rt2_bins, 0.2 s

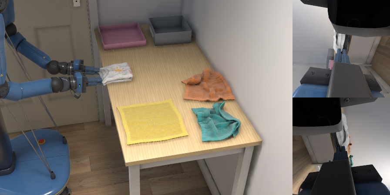R 457 -47 13, 98 16 -14, 14 3 99, 4. L 456 50 11, 98 -15 -14, -14 2 -99, 5. Base. Camera 367 -1657 1093, 16 79 -60, 98 -20 0

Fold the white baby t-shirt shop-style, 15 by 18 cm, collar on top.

0 128 128 128 128 128 128 253 128 128 128 128 128 128 251 128 128 128
